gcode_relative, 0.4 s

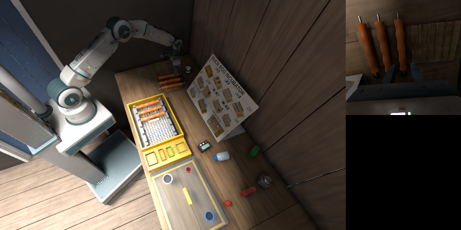R 707 -84 60, 0 0 -100, 51 86 0, 39. Base. Camera 24 -708 881, 40 38 -83, 69 -73 0

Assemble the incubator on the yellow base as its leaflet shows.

G91 G1 X-0.2 Y-0.2 Z-5.7
